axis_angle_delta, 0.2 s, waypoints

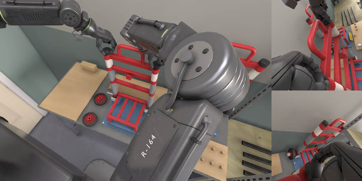R 584 -97 454, 1 0 -100, 67 -74 0, 26, tips 5 18 103, 21 56 105, 7 59 106, -8 34 48, -18 34 43. L 555 131 453, 0 1 -100, -67 74 0, 21, tips 23 -23 103, 19 -54 104, 5 -57 105, -9 -35 48, -18 -34 43. Base. Camera 162 -223 890, 50 27 -83, 47 -88 0

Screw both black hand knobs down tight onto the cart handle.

right position: -0.2 0.0 0.0; rotation: -0.13 0.62 -0.78 0.8; gripper: 1.2; thumb: 2.1 3.1 -1.2; index: -0.4 -1.7 -0.6; middle: -0.2 -1.9 -0.8; ring: -0.1 0.1 -0.1; little: 0.0 0.0 0.0
left position: 0.2 0.3 0.1; rotation: -0.08 0.08 -0.99 4.0; gripper: 0.4; thumb: -1.7 -2.7 -1.2; index: 0.0 1.0 -0.3; middle: 0.0 1.3 -0.5; ring: 0.0 -0.2 -0.1; little: 0.0 0.0 0.0
base: -0.1 -0.1 0.1
